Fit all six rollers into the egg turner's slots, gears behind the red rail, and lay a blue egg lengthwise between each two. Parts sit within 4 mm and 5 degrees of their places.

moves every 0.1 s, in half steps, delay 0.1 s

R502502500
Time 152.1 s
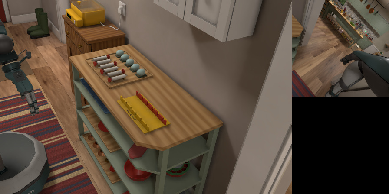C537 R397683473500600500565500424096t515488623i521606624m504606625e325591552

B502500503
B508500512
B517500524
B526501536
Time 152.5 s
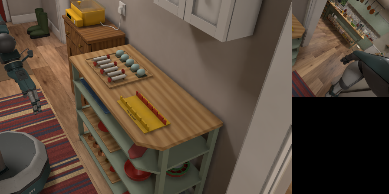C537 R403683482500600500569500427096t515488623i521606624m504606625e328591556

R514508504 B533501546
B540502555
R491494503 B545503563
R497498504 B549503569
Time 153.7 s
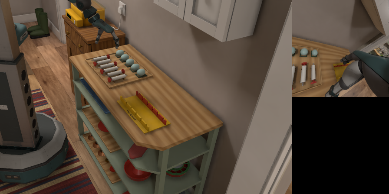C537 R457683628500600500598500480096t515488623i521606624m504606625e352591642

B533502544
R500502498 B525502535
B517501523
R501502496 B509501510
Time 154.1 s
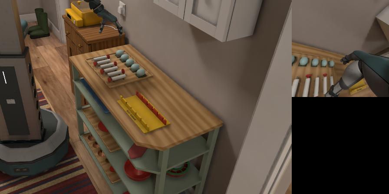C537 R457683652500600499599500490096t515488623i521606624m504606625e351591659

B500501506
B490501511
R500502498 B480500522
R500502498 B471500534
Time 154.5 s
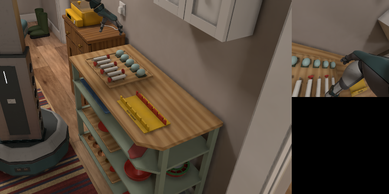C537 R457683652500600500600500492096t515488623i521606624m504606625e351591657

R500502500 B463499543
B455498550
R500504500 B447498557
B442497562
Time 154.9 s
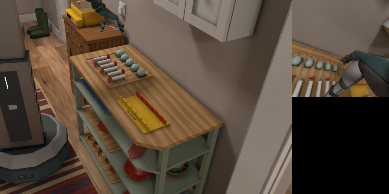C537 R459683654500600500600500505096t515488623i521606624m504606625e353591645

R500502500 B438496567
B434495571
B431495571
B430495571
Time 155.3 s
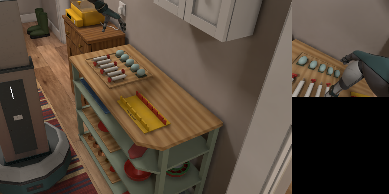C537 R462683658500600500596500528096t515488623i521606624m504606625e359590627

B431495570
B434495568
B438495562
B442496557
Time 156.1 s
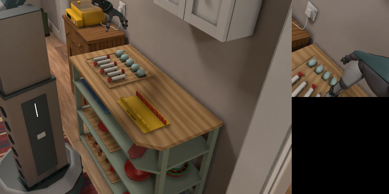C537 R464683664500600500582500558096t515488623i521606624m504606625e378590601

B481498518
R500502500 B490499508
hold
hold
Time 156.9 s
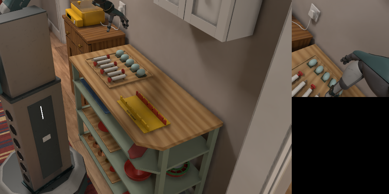C537 R465683664500600500580500560096t515488623i521606624m504606625e381591598

hold
hold
Rt500501500i500499500m500499500 B500500500
R495508503496494501500t500512501i500488501m500488500
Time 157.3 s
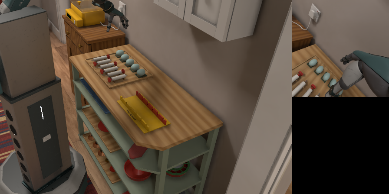C537 R465683664500600500580500560096t515488623i521605624m504606625e381591598

R487514508490486500500t500511501i500487501
R475530516478470501500t500514501i500487501m500488500
R464546525469456503500t500502500i500499500m500499500
R455556530465448505500t500511501i500494501m500497500
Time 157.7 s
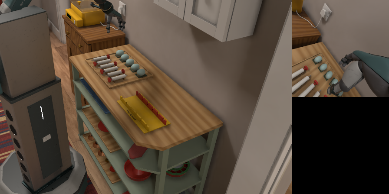C537 R458691668501598481562514577077t515501625i521592626m504594625e383593602

R453558531465442505500t500504500i500497500m500495500
R451560529465440507500m500495500
R449562529467438507500i500499499m500496500
R449562529471438508500t500509500i500496500m500497500
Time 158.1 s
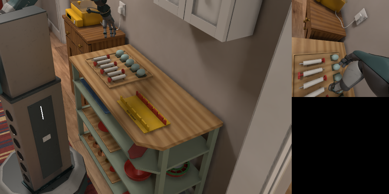C537 R448703673511591459521538590067t515506625i521587626m504589625e385601612

R449560529471438508500t501522498i500487499m500492499
R451562527472438510500t500499500i500501500m500499500
R454564525474440510500
R454566523478444511500
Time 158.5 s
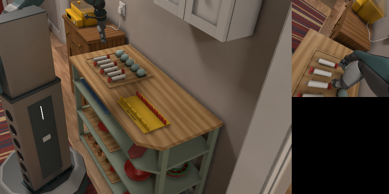C537 R439716678526583450477556580062t515510625i521586626m504586625e387611622

R460564520482450511500i500502500
R472558514487464508500
R485550508493478505500
R493536503
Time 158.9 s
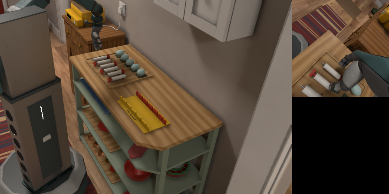C537 R434728681533580450456560567065t515507625i521587626m504587625e387621630

R498520500500498500500
hold
hold
R500502500
hold
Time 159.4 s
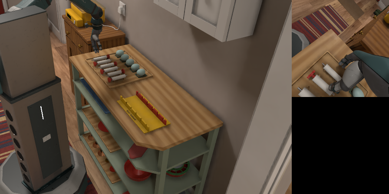C537 R433729681533580450456560567065t515507625i521587626m504587625e387623630

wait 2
R500522500t500511500i500489500m500488500
R500542498
R505552495500502500500t500510500i500489500m500488500
R510550489500504500500t500510500i500488500m500487500
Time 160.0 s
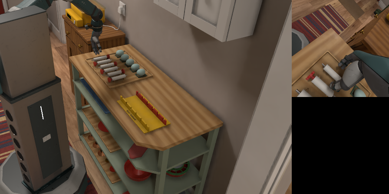C537 R434736680533580450456560567044t515517625i521576626m504575625e389627632

R508538487t500510500i500487500m500488500
R505522491500502500500t500510500i500487500m500488500
R503512494t500511500i500493500m500494500
Rt500505500i500496500m500497500
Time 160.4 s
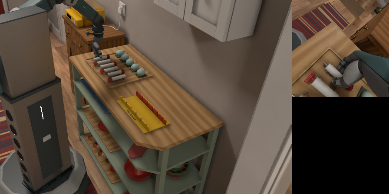C537 R435742678532580449458560568020t515528625i521562626m504562626e390630632

Rt500501499i500498499
Rt500508497i500493498m500496498
Rt501514495i499490496m500494497
Rt501517495i499489496m500494497
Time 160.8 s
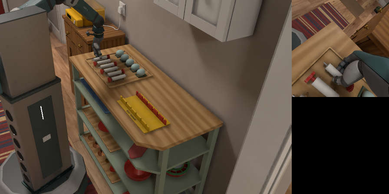C537 R435742678532580449458560568017t515528624i521561625m504561625e390630632

R500500500t502519494i499488495m500494497
R500498502i500488496m500493498
R500490500t502519494
R500478500
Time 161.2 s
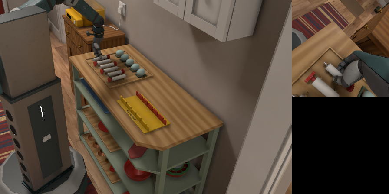C537 R435741678532580449458560568016t515529624i521560625m504560625e390629632

R500460500
R500440500
R498440500t502517495
R498460500
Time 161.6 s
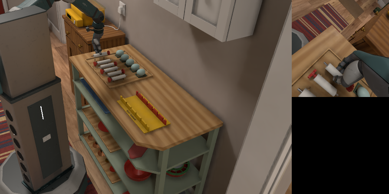C537 R435730678532580449458560568016t515529624i522560625m504560626e388622629

R500482500t501516495i499489496m501494497
hold
Ri499490497
hold
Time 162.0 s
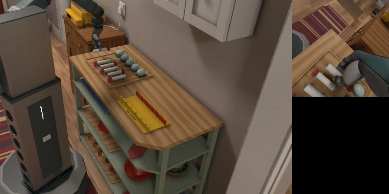C537 R435727678532580449458560568016t515529624i521560625m504560625e388621629

hold
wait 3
Rt501515496
hold
hold
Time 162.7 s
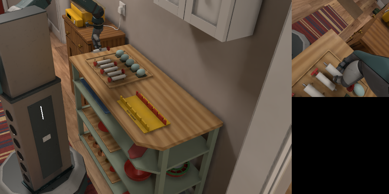C537 R435727678532580449458560568016t515529624i521560625m504560625e388621629

Rm500495498 B499500498
Ri499491497 B497500491
Rt501515496 B494500480
R502502498 B490500469
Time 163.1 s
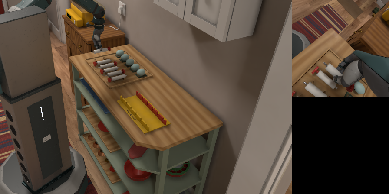C537 R439727675531580448459560569016t515529624i521560625m504560625e391621627

B486501459
R502502498 B483501450
R502502498 B481501442
B479501436
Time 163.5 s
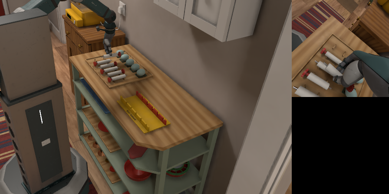C537 R463727653522580444471560575016t515529624i520560625m504560625e405621616

B477502430
B475502425
R502502498 B474502422
B474502421
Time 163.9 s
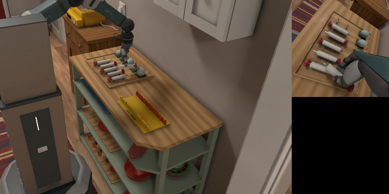C537 R486727623510580441487560579016t515529624i520560625m504560625e424621595

B474502419
B473502420
Rt501514496i500491497 B474502422
B475502427
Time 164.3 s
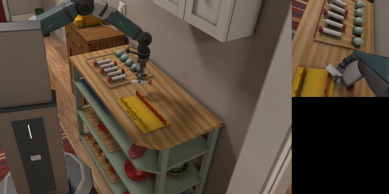C537 R507727575494580440508560579016t515529624i521560625m504560625e438621569

B477502431
B479502438
B482502445
B484501454
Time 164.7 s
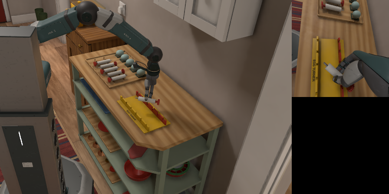C537 R514727543484580442521560577016t515529624i521560625m504560625e445621545

R499502504 B487501464
B490501472
B494501481
B497501491
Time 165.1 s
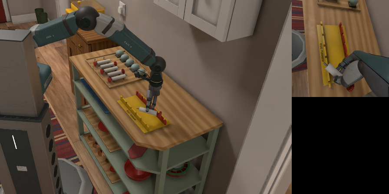C537 R515727526479580444528560575016t515529624i521560625m504560625e446621534

R499502504
hold
hold
hold
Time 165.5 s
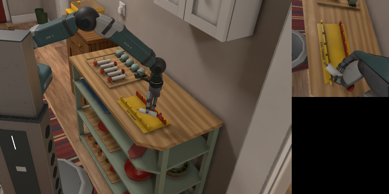C537 R515727526479580444528560575016t515529624i521560625m504560625e446621534

R495496509500492500500 B500500500
R490490525500480500500
R481490548500458500500
R470494566500440500500
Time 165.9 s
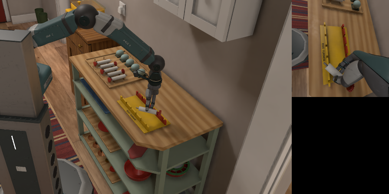C537 R513725532488580441515560578016t515529624i521560625m504560625e445618537

R466498576500432500500
R466504578500432500500
R467510572500434500500
R472516564500440502500
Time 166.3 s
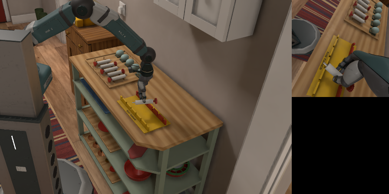C537 R507725548519580443475560576016t515529624i521560625m504560625e440611546

R479528547500456502500
R488538528500472500500
R494532513
R497520504
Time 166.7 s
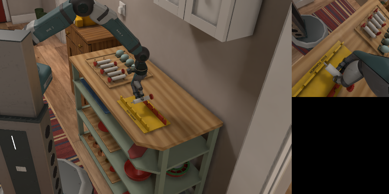C537 R504732556532580449458560568016t515529624i521560625m504560625e440613551

R500510500500500500500
hold
hold
R494506499
R490514498500500498500
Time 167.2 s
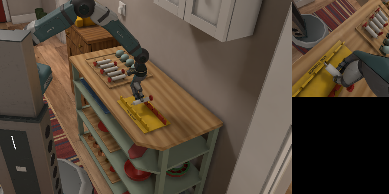C537 R504733555532580449458560568016t515529624i521560625m504560625e440613551

R492526499
R496534499
R498534500
R500528500
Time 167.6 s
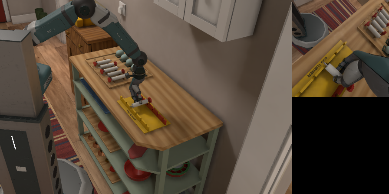C537 R502739555532580449458560568016t515529624i521560625m504560625e442616551

R500516500
R500510500
R500506500
hold
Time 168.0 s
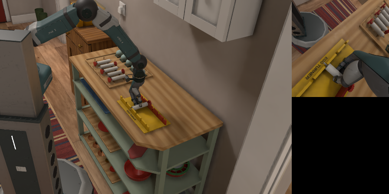C537 R503741555532580449458560568016t515529624i521560625m504560625e443618551

hold
Rt501507499i500495499m500497499
R500500500t501500500i500499500m500499500
Rt500498500i500502500m500502500
R498498502t500496500i500504500m500504500
R495488507500498500500t500490499i500513499m500511499
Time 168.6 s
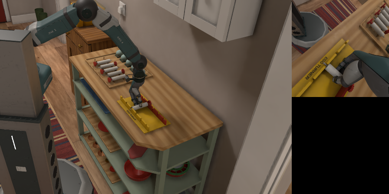C537 R502741555532580449458560568020t515527625i521561626m504562626e443617551

R492470513t500479500i500524500m500520500
R489438517500498500500t500482500i500523500m500518500
R484414526500498500500i500514500m500516500
R467428558500498500500t500496500
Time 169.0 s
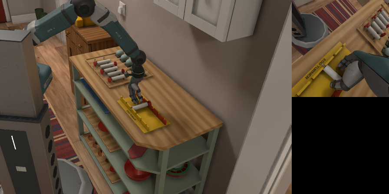C537 R501731558534580450457560567060t515508625i521585626m504581625e436609552

R450458589
R443480609500498502500
R440492612
R438500612500498500500
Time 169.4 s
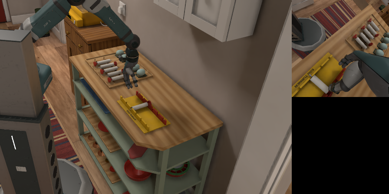C537 R488722581534580450456560567066t515506625i521587626m504587625e428603562

R438502612500496500500
R438504614
R440504612500498500500
R440504612500498500500
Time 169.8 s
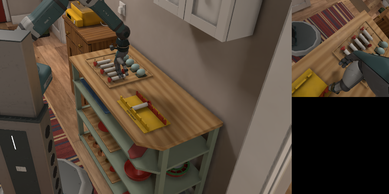C537 R476722603535580451455560566066t515506625i521587626m504587625e421604575

R438502612500498500500
R438502612
R438504612
R440504612
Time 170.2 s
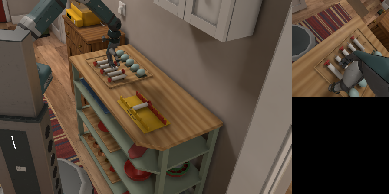C537 R463722627535580451454560565066t515506625i521587626m504587625e415608587

R441504610500502500500
R441504610
R443508607500504500500
R446514599500504500500
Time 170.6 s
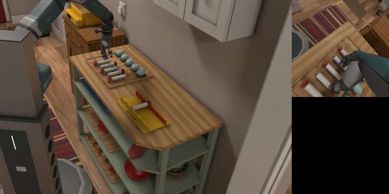C537 R450722652534580450454560565066t515506625i521587626m504587625e408618599

R452520590500504500500
R466528564
R480534535502502500500
R494530515
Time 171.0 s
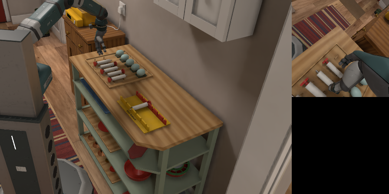C537 R441727668533580449456561566066t515506625i521587626m504587625e405629607

R499520504
hold
R500504498500500500500
hold
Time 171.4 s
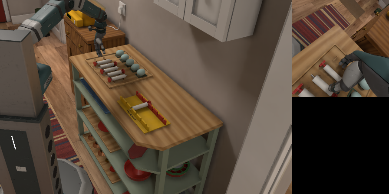C537 R440730670533580449456560567066t515506625i521587626m504587625e405631608

hold
R502522500t500505500i500495500m500494500
R502542500t500511500i500489500m500488500
R505550493500502500500t500511500i500489500m500488500
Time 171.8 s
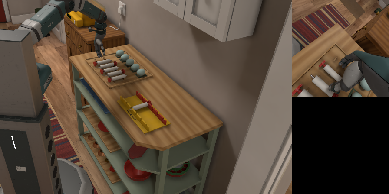C537 R441735669533580449457560567052t515513625i521580626m504580625e406634608

R508548487t500510500i500488500m500488500
R508536487500502500500t500510500i500487500m500488500
R505522493500502500500t500510500i500487500m500488500
R503512496t500510500i500493500m500490500
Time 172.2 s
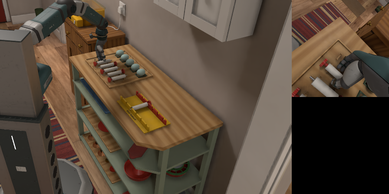C537 R442741667532580449458560567029t515523625i521567626m504566625e407637609

Rt500511500i500494500m500495500
Rt500502499i500496499m500499500
Rt501507498i500492498m500497499
Rt501514495i499489496m500495497
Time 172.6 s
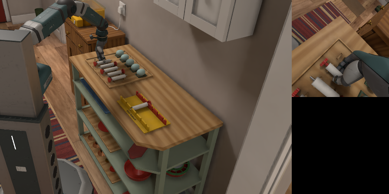C537 R442742667532580449458560568018t515528624i521561625m504562625e407637609

R500498500t502518494i499488496m500494497
R500492500i499488496
R500476500t501518494i499487496m500493498
R503460496500504500500
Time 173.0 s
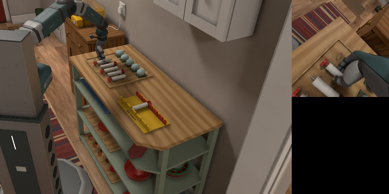C537 R442739667532580449458560568016t515529624i521561625m504561625e407635608

R521440471500522500500
R540430439500542500500
R556444413500560500500
R564470401500572500500
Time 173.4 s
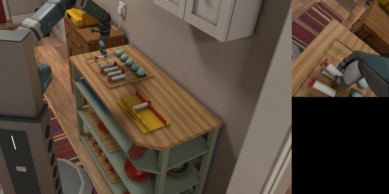C537 R451725652512580441484560578016t515529624i520560626m504561625e411622600

R569488395500576500500t501517495m501494498
R569496395500576500500
R567500393500578500500
R565502395500578502500
